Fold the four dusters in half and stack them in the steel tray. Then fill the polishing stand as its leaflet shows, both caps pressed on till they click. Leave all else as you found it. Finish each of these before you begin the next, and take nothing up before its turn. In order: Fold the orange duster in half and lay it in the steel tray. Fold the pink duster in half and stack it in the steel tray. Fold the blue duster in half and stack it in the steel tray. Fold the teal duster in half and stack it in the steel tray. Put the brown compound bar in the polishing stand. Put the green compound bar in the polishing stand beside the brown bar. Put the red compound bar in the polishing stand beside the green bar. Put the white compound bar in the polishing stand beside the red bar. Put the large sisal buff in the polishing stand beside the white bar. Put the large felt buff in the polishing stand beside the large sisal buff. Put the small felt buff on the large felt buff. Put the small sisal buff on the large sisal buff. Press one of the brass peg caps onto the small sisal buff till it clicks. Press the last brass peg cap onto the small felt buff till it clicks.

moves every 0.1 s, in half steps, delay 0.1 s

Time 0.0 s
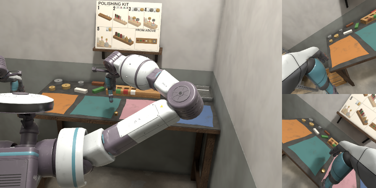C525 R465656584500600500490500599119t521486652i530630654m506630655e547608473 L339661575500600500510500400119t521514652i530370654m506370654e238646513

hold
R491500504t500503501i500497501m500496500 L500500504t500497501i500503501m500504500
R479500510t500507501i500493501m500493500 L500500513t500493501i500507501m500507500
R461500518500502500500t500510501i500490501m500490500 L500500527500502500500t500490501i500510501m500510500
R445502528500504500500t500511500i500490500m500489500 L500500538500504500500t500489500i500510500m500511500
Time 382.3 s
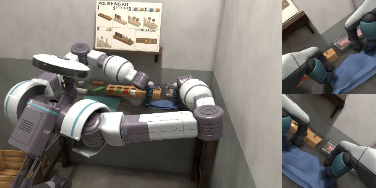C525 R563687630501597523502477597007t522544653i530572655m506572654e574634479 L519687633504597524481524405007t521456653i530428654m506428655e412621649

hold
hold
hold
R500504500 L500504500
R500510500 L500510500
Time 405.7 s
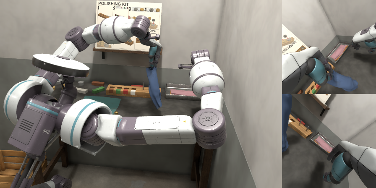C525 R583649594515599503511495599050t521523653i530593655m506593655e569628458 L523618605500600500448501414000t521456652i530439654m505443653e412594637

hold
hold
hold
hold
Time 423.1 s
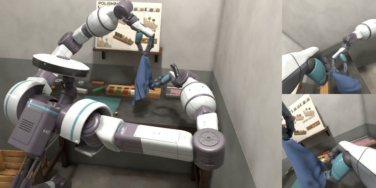C525 R527646600420553530535500594037t522529653i530587655m506587655e568643447 L510601602500600500400500490000t521455652i530440654m506442653e397603648

R487504504500502500500
R491502504
R495502502
hold
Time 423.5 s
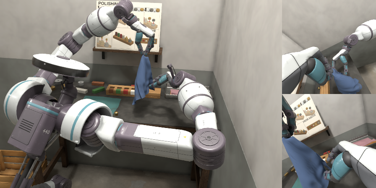C525 R524647601421553531537499593037t522529653i530587655m506587655e568643447 L510601602500600500400500490000t521455652i530440654m506442653e397603648

hold
hold
Rt500504500i500496500m500496500
Rt500506500i500494500m500494500
Ri500494500
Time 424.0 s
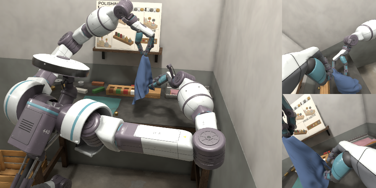C525 R524647601421553531536499593034t522531653i530585655m506585655e568643447 L510601602500600500400500490000t521455652i530440654m506442653e397603648

Rt500505500i500494500m500494500
Rt500504500i500494500m500494500
Rt500505500i500494500m500494500
Rt500505500i500494500m500494500
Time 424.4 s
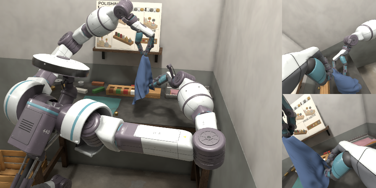C525 R524647601421553531536500593020t522537653i530577655m506577655e568643447 L510601602500600500400500490000t521455652i530440654m506442653e397603648

Rt500505500i500494500m500494500
Rt500505500i500494500m500494500
Rt499505500i500493500m500494500
Rt499505500i500493500m500494500
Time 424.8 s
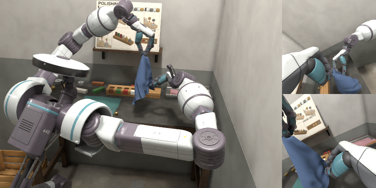C525 R524647601421553531536500593007t522543654i530570655m506570655e568643447 L510601602500600500400500490000t521455652i530440654m506442653e397603648

Rt500505499i500495499m500495499
Rt500505500i500494499m500494499
Rt500506500i500495499m500494500
Rt500504500
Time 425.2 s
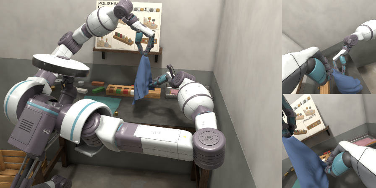C525 R524647601421553531536500593000t521546654i530566656m506564655e568643447 L510601602500600500400500490000t521455652i530440654m506442653e397603648

Rt501512497i500490497m500496498
Rt502521493i499485495m500492496
Rt503528490i499482493m501491495
hold
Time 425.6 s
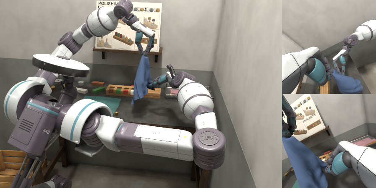C525 R524647601421553531536499593000t521547654i530562655m505562655e568643447 L510601602500600500400500490000t521455652i530440654m506442653e397603648

hold
hold
hold
hold
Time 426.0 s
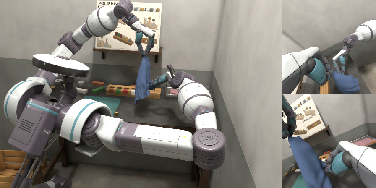C525 R524647601421553531536499593000t521549654i533560654m506561655e568643447 L510601602500600500401500490000t521453651i530442653m506442653e397603648

hold
hold
hold
hold
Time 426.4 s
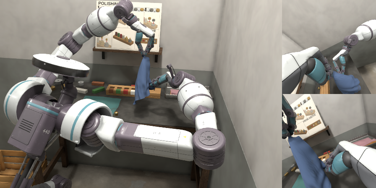C525 R524647601421553531536499593000t521549654i533560654m506561655e568643447 L510601602500600500401500490000t521453651i530442653m506442653e397603648

hold
hold
hold
hold
